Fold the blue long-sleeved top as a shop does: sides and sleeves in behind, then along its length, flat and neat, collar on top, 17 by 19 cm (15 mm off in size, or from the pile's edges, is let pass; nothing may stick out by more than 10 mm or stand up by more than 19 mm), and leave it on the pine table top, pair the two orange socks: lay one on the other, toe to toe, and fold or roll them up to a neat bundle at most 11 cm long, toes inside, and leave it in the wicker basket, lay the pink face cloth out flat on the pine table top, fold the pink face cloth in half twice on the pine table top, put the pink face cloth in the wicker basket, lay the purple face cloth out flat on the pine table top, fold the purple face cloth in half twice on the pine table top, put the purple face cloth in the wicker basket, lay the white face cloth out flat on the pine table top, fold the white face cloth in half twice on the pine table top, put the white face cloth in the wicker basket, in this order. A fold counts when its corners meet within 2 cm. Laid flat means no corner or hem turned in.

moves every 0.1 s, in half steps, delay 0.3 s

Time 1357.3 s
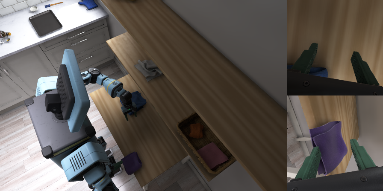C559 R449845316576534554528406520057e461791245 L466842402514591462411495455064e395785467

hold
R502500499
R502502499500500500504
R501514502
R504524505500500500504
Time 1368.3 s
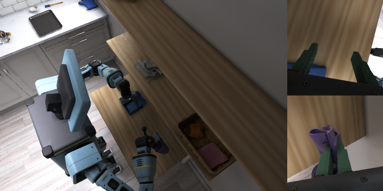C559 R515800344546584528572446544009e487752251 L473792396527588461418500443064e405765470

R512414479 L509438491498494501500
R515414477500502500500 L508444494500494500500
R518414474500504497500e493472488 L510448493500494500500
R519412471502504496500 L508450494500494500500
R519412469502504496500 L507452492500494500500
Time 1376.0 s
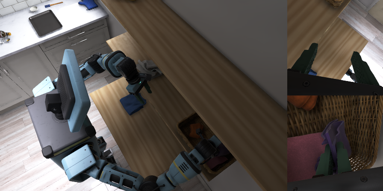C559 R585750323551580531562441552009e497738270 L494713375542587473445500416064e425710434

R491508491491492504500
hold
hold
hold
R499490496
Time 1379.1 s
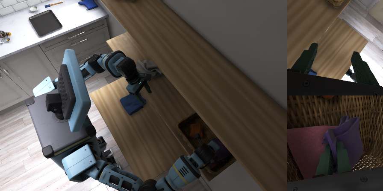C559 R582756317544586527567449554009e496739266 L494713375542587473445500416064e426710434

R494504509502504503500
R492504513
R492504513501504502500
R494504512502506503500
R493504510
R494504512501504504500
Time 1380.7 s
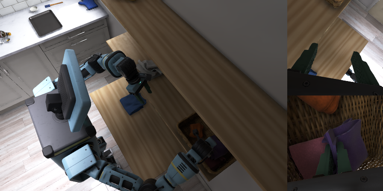C559 R579758322543586527572450548009e496740267 L494713375542587473445500416064e426710434

R498502497496502508500
R496500495494504509517
R495498496494502509500
R495498496495502511500
R498496497
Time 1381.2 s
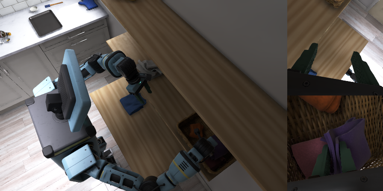C559 R578759321537590523576456548018e498739270 L494713375542587473445500416064e426710434

R499494498497500502500
R498490497498500501500
R496486498
R495480496
R496476495500500497500
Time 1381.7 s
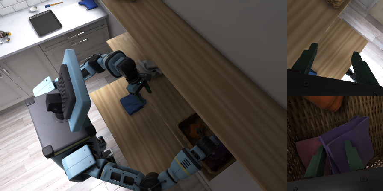C559 R577758320532593519579463549035e499737274 L494713375542587473445500416064e426710434

R496472495504500492500
R496470495508500487500
R498468494511500485500
R501468494511500485500
R502472496510500483500
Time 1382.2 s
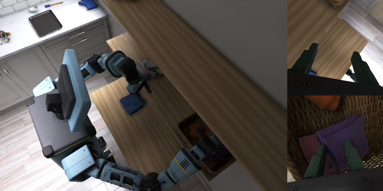C559 R576753320533592520579461549035e498735272 L494713375542587473445500416064e426710434

R503476498510500483500
R502486499507500490500
hold
hold
hold
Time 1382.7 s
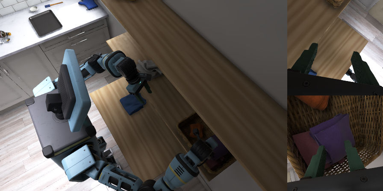C559 R576744318548583529571444543035e495736264 L494713375542586473445500416064e426710434

R505502486498500504489
R508504474496500505479
R509506469496500505500
R508506467496500505493
R509506469495500506500e498488501
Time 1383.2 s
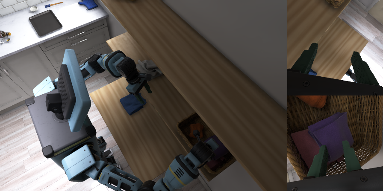C559 R577743316547583529571444543021e495736264 L494713375542587473445500416064e426710434

R509506471495500506500
R504502482498500504500
R501502494
hold
hold
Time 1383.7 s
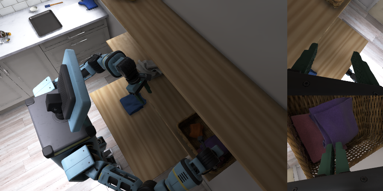C559 R579745308543586526574450545005e495734264 L494713375542586473445500416064e426710434

R492504506487504502504
R482508513475506503495
R480508517470506502500
R484510512470506502500
R488512507471506504500
R491514501474506504500
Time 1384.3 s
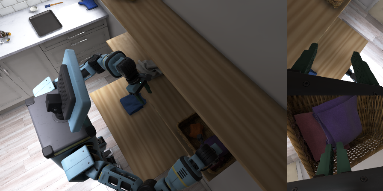C559 R577746309542589517575455548008e495733266 L494713375542587473445500416064e426710434

R496514501481504501500
R499514498490502500500
R502520496496500501500
R503522498
R506522498
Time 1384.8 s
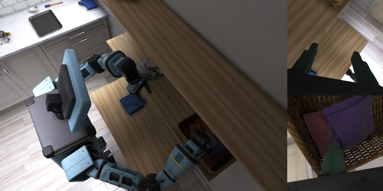C559 R574749311540591492579470553000e498732272 L494713375542587473445500416064e426710434

R506518498
R504518499
R504518499
R506516498
R506514498
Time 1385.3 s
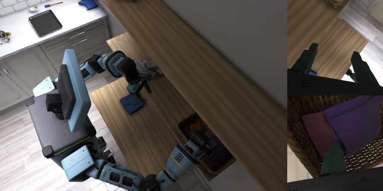C559 R576755310540591491579471554000e498734271 L494713375542587473445500416064e426710434

R507514500
R507512500
hold
R501502502
hold
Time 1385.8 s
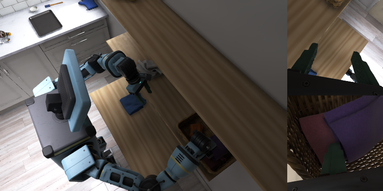C559 R577759310540591491579471554000e498736271 L494713375542587473445500416064e426710434

hold
R502500496
R506500491
R507500490
R506500491
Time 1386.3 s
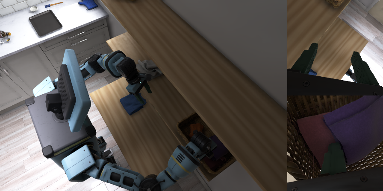C559 R578760310540591491579471554000e498736271 L494713375542587473445500416064e426710434

R506500491
R506500491
R504500495
hold
hold
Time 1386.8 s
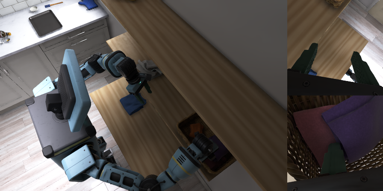C559 R579760307540591491579471554000e498736271 L494713375542587473445500416064e426710434

R504500495
R506500491
R506500491
R504498495
R500494497
R496488498
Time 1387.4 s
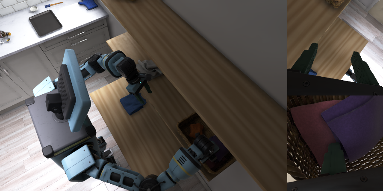C559 R580760306540591491579471554000e498736271 L494713375542587473445500416064e426710434

R493482498
R492478499
R492476499
R493474500502500499500
R496472501509498496500
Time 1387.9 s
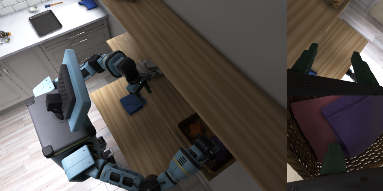C559 R580757305540591491579471554000e498735271 L494713375542587473445500416064e426710434

R498470501515496494500
R501468502519496491500
R501470504517496490500
R501482502511498495500e491494484
hold
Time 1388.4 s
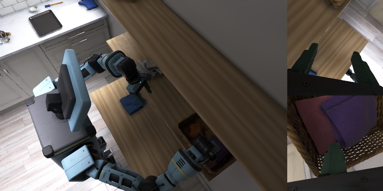C559 R578750305543590497577465553000e497734269 L494713375542587473445500416064e426710434

R500498500502500499500
R500500500
hold
R503500500500500500511
R517500503507498502500
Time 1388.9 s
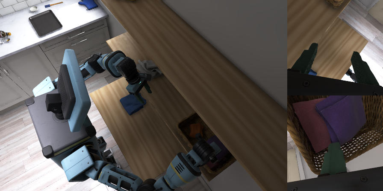C559 R578746305547588506575457551000e495733266 L494713375542587473445500416064e426710434

R530498503514496505515
R534498505516496505500
R530498508518496504503
R524500510514496505500
R520506510508498507500
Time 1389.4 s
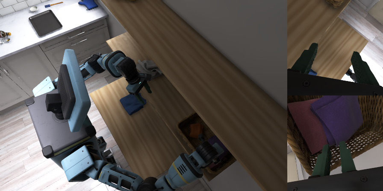C559 R581745305545589509575456550018e496732269 L494713375542586473445500416064e426710434

R515514511501498509500
R511520509500498510500
R506518505499500508500
R502516503498500507500
R499514506496500505500
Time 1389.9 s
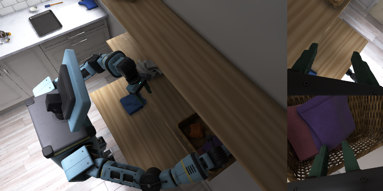C559 R588747308538590521576456548026e499729279 L494713375542587473445500416064e426710434

R496514508498500504500
R496512508498500504500
R496512505496500505500
R496510508
R496510508498500504500
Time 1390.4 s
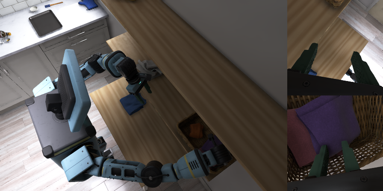C559 R589751310532593520579462549026e501729285 L494713375542587473445500416064e426710434

R496510505498502504500
R496508505498500504500
R498506504
R500502503500500500500
hold
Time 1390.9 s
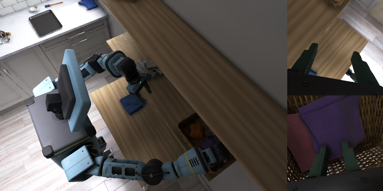C559 R588754312529594518580466549026e501729287 L494713375542587473445500416064e426710434

R500500497
hold
R500506500
R500510503498500501500
R501510502
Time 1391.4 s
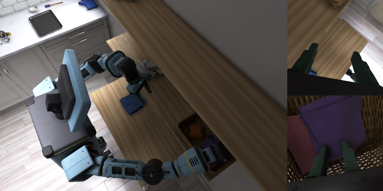C559 R587755312528594517580467549026e501729287 L494713375542587473445500416064e426710434

R501506502500500503500
R500504500
hold
R499496498500500497500
R499488498502500496500
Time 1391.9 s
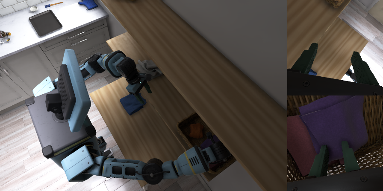C559 R587756312527595517581469550025e501730288 L494713375542587473445500416064e426710434

R498482497504500495500
R497476500504500492503
R496470498508500487500
R490464497511500482500
R484458495515500479500
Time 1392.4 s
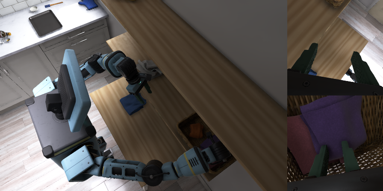C559 R587754312529594518580466549026e501730286 L494713375542587473445500416064e426710434

R480458493513500481500
R486474495506500488500
R496492501
hold
R501500502
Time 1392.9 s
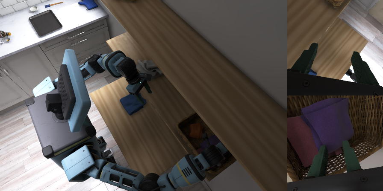C559 R584744311544586527573449545029e497734270 L494713375542586473445500416064e426710434

R499498498502500499503e496494495 L497500502502500499497
R493488500503500498500e495494489 L486504515502502499500
R485480503504500495500e494496485 L476510532503506500497
R480484510502500496500 L471520546504508502500
R474476512504498495500 L469514545504508499497
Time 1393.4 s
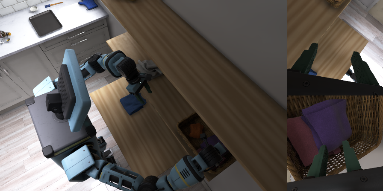C559 R583743311546585527572447544032e496734268 L494713375542587473445501416061e425710434

R467486512503498498500 L468522548504508499500
R461488514504500499500 L468522548506508498497
R445488520505498504500 L466526552507508500500e474518553
R431492528506496508500 L465532558507508502496
R419494535505496511500 L463538562507508502500
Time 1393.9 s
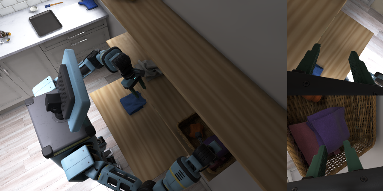C559 R577738313549582530570443543032e494734263 L486717386541587473440504420055e421715447

R411494540504496512500 L464540563508508501497
R410496546505496514500 L464540563508508501500
R416498551505496514500e496494495 L465538560508510501500
R428500557504496512500 L468534558507508502500
R438502565502498513500 L472530557507506502496
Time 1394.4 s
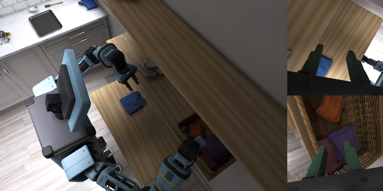C559 R557735321543583535572445542032e491735257 L477726402540589476434510425045e413723462

R441504572501498514500 L475526558507506502500
R441508575501496514500 L479526560505506504500
R439512576499496513500 L483526562505506504500
R441512578499496513500 L486522562505506504496e457506529
R442512580501496514500 L490522561505506504500e457500526
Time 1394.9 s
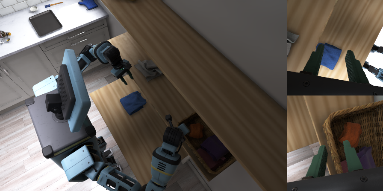C559 R538736338532587538577453542032e493734261 L468735419537591480429514431041e403731474

R440514581501498514500e518490551 L492520563507506502500
R442516580501498512500 L494522559507504502500
R443514581501496512500 L497518557504504502497
R445516577501496514500 L500518554505506504500
R451516575499498513500 L502516553507506502500
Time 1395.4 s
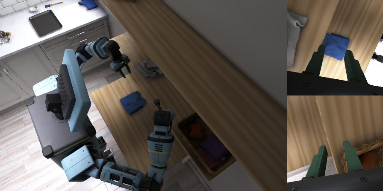C559 R521739360520590539582463544032e499732275 L465742436534593482425515436037e392734481

R455514575499498508500 L502516550504504502500
R460512574498498507500e504490566 L503514548502502503500
R467514576498498507500e500488572 L504512546504502502500
R472514580496500505500 L509512546504502502500
R477516581496500505500 L511514546504502505500
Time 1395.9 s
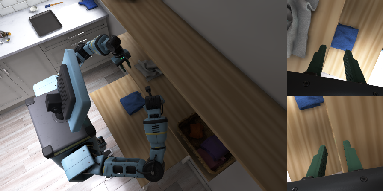C559 R507743381509592539584472547032e502731293 L465746451531594485421516441034e387737484

R483514582496498505500 L511512546504504505500
R490516584496498505500 L513510545504504502500
R492516585498500504500 L517510544504502502500
R494514586498500504500 L519510543504502502500
R498514586498500504500 L521508542504502502497
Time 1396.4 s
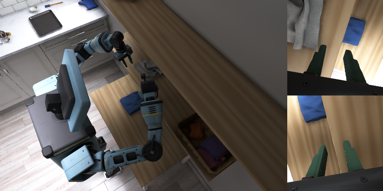C559 R499747403504594535585478549032e501729314 L467750464527595487419515443034e387737484

R501516586495500504500 L522506541504502502500
R503516579497498502500 L522504536504502502500
R503508548 L513502521
R503502515500500500500
hold
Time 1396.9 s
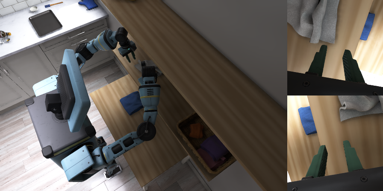C559 R498752427499595531586485550032e492728339 L472752476524596489417515446031e391737482

L500500500500500500500
hold
hold
hold
hold
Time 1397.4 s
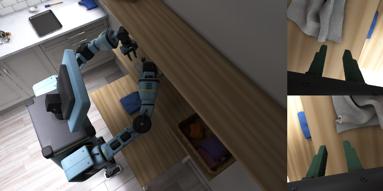C559 R498753433498595531585486550032e488728345 L474753478524597490417515446031e392736481

hold
R500498500 L502498499
hold
hold
hold
R503520518495506504500 L505520489496494505500
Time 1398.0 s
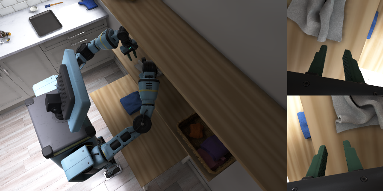C559 R498753433498595531585485550032e488728345 L474753478524597490417515446031e392736481

R506540535490512507500 L509540481493486510500
R505546538488516507500 L509548481492484513500
R505538531489514505500 L508538484494484512500
R502530523494508505500 L508530487496490508500
R500528517 L506526491
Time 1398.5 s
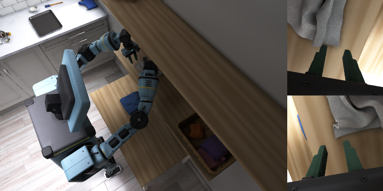C559 R499758438496597526589491545032e484729351 L475758476519597488420509440031e394738480

R499524513 L506524495
R501520509 L506522498
R500516507 L504518499
R498514504 L501514502
R497510502 L500510500
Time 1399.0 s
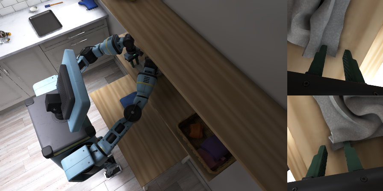C559 R499766443495597522591495541032e475731361 L477766473515598487424503436031e397742479

R500508500 L500508500
hold
R501502502
hold
hold
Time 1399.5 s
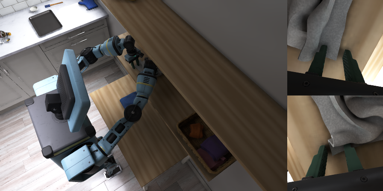C559 R499769444495597522591495541032e475732361 L478769473516598487424503436031e397743479

R500500500
hold
R501500502500500500496 L501502502500500500496
hold
R504500502500500500491 L504504502498500501492
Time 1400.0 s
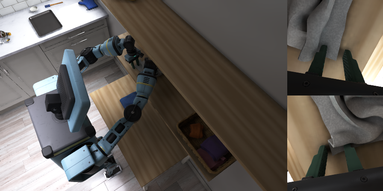C559 R499769444495597522591495541032e475732362 L478769473516598487424504436031e397743479

L504504502
R504502502500500500487 L505504504500500500496
R505502504
R505500504500500500493 L504504505500500500495
R504502502 L504504505
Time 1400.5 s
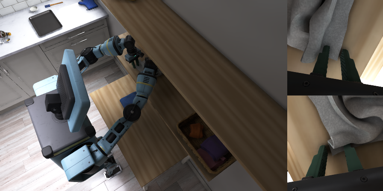C559 R500769444495597522591495541028e474732362 L478769474516598486424503436019e397743479

R504502502500500500496 L505504504500500500495
R507502502 L505504504
R505502504500500500497 L505504504500500500497
R505502504 L505504504
L505504504
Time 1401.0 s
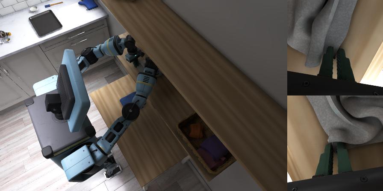C559 R501769445495597522591495541010e473732364 L479769474516598486424504436009e398743478

R505502504 L505504504
hold
L502504503
Le498494501
hold
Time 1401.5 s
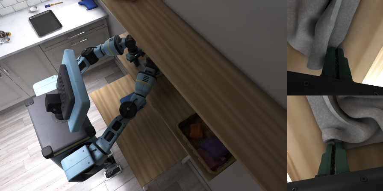C559 R502769445495597522591495541005e469731366 L480769475516598486424504436003e399743478

hold
hold
R500492500 L500494500
R498480497 L497484500
R495474494500500500495 L495476496
R493474490502500499500 L494472495
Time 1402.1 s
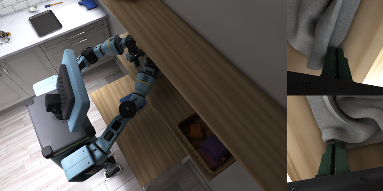C559 R502769445495597522591495541005e469731367 L480769475516598486424504436003e399742478

R492474486503498498500e543492461 L491474494500502497500
R491476484504498495500e544492455 L490476493502504493500
R489476481505498494500 L487476492501506492500
R486472478508496494500 L484472492501506492500
R486474473506496495500 L480476490501506492500
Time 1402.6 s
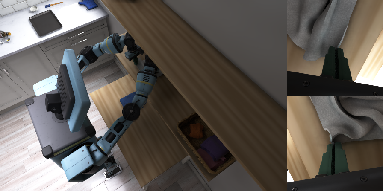C559 R500763443496597523591493542003e475729361 L479763474517598487423505436003e398739478

R484478472505496496500 L482478489500504493500
R488486484503498498500 L488488494500502497500
hold
R501502502
hold
